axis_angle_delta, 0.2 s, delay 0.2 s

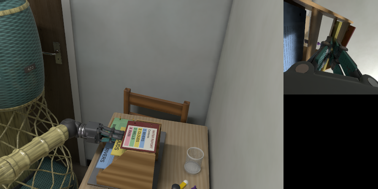R 666 13 197, 95 31 0, 0 0 100, 5. Camera 1123 -711 974, -37 75 -55, 88 47 5

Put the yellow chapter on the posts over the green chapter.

position: -5.0 -1.5 1.0; gripper: 0.0
